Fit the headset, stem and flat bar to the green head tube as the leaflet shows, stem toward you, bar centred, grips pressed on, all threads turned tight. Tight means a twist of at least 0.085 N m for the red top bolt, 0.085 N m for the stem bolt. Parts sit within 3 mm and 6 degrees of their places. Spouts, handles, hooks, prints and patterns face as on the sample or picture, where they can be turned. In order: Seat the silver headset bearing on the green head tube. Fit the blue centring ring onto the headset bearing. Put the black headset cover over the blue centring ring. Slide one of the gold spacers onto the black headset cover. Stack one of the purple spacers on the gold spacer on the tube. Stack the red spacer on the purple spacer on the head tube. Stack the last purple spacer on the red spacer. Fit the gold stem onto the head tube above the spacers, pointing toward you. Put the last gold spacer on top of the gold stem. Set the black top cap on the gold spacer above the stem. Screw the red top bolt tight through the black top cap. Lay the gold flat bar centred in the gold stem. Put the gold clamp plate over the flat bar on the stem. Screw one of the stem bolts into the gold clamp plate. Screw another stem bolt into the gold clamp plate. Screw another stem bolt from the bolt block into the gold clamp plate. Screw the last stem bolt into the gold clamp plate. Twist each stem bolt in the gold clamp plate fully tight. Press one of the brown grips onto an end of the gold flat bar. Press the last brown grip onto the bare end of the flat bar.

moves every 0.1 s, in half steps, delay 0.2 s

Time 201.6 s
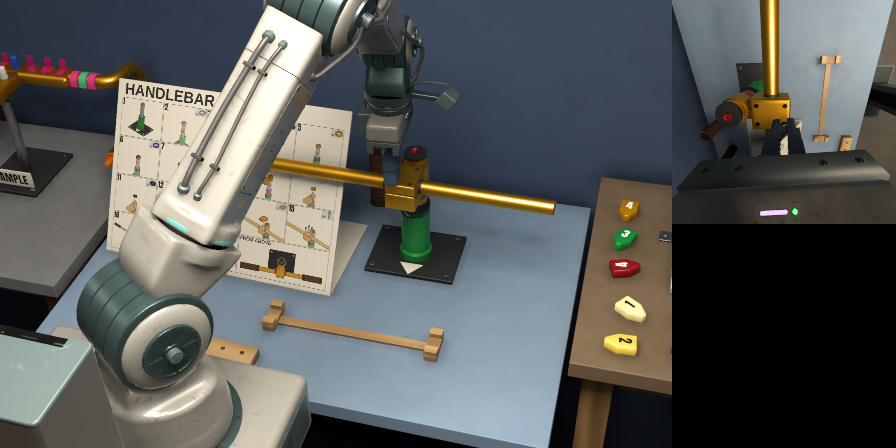C539 R506717543500600500468500405009e488606473

R501500502502618499500
R501500502500618500500
R503500501500618500500
R503500503502620499500
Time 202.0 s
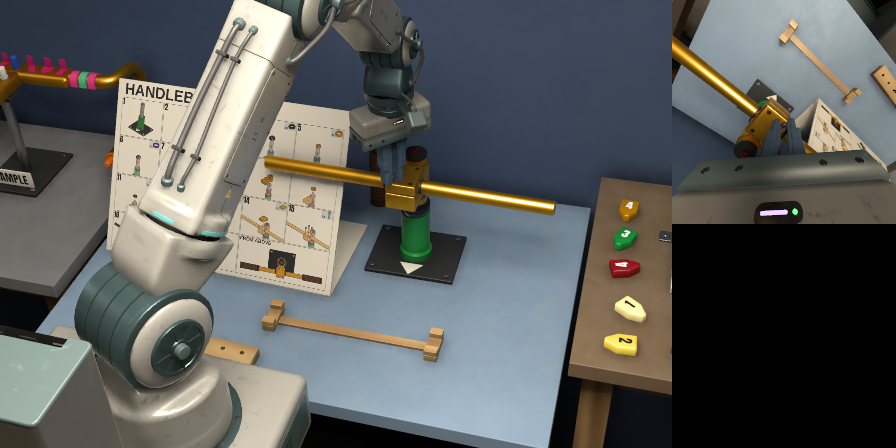C539 R506717542500600500407500462009e481604477

R503500503501620497500
R503500503501618497500
R501500504500618500500
R503500503502618499500
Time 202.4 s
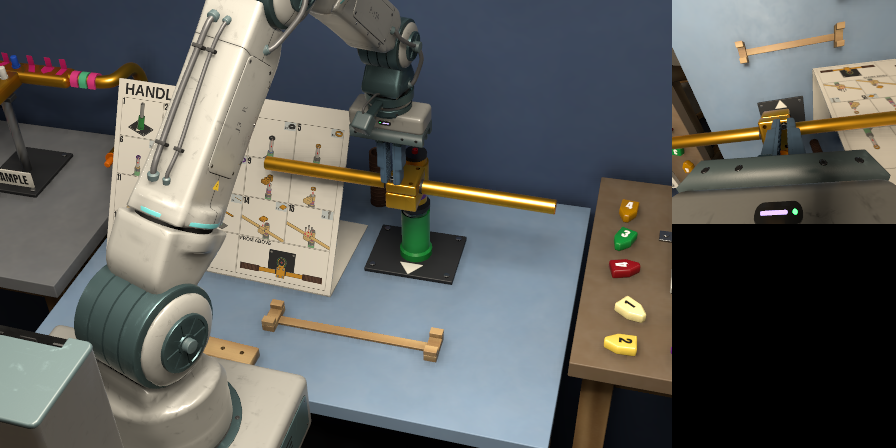C539 R506717542500600500416500554009e472603482

R503500501502618499500
R503500501502618499500
R501500502500620500500
R501500502500620500500
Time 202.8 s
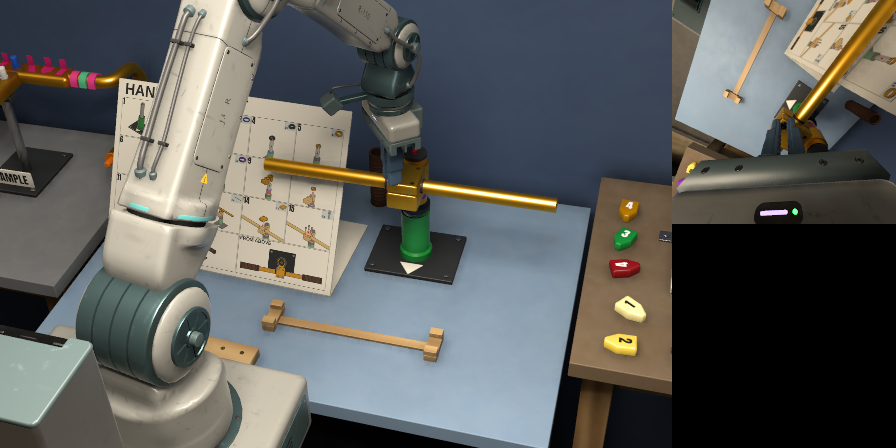C539 R506717542500600500485500599009e466603486

R500500500500618500500e472506518
R500500500500618500500
R500500500500618500500
R500500500500618500500
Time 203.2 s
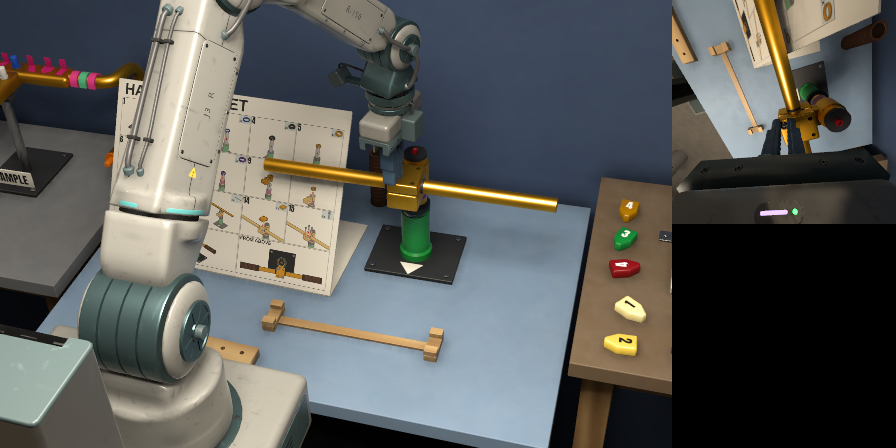C539 R506717543500600500564500577009e460604490

R500498500500618500500
R500498500500620500500
R499498498500620500500
R499500498499618498500
